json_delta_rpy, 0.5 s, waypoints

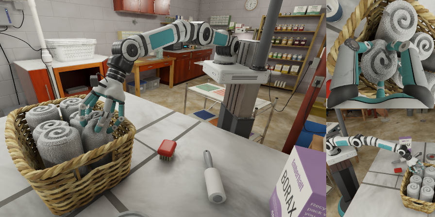R 706 621 197, 35 44 -83, 38 -87 -30, 60, tips 0 -42 147, 36 -12 147, 21 29 148, -21 30 148, -36 -12 148. Camera 537 1072 467, -7 -90 -43, -100 7 2

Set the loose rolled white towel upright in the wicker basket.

{"arm": {"position": {"x": 0.8, "y": 2.0, "z": -27.2}, "rotation": {"roll": 0.1, "pitch": -0.1, "yaw": 0.0}, "grip": 0.28, "thumb": {"thumb_x": 0.0, "thumb_y": 4.0, "thumb_z": -1.6}, "index": {"index_x": -3.8, "index_y": 2.0, "index_z": -1.0}, "middle": {"middle_x": -2.1, "middle_y": -3.8, "middle_z": -1.3}, "ring": {"ring_x": 3.6, "ring_y": -5.5, "ring_z": -2.1}, "little": {"little_x": 5.0, "little_y": 2.0, "little_z": -2.0}}}
